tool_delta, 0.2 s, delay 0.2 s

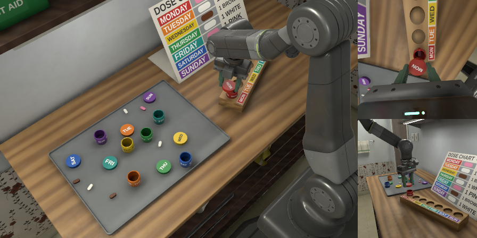R 158 910 794, -1 100 0, 89 0 -45, 46. Base. Camera 1856, -1 81 58, 100 2 0

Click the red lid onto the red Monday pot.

R521509518500501502490 B500500500
